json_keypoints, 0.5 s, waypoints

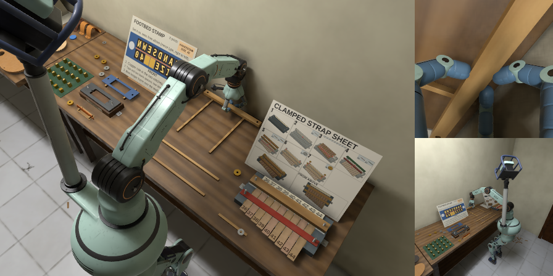R 635 43 851, 2 0 -100, 100 -2 2, 24, tips 0 -24 132, 14 11 130, -13 11 130. Base. Camera -245 -525 1954, 48 39 -79, 63 -77 0
{"arm": {"points": [633.3, 43.2, 971.1, 613.4, 43.4, 850.8, 657.2, 42.7, 851.5], "thumb": [0.0, -24.4, 132.5], "index": [13.8, 11.2, 130.5], "middle": [-13.4, 11.3, 130.4]}, "base": [0.0, 0.0, 0.000]}

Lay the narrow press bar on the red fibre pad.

{"arm": {"points": [601.8, 43.5, 1039.0, 589.0, 43.6, 918.8, 617.9, 43.1, 919.2], "thumb": [0.0, -17.2, 129.1], "index": [10.9, 5.2, 127.5], "middle": [-10.8, 6.1, 127.7]}, "base": [0.0, 0.1, 0.000]}
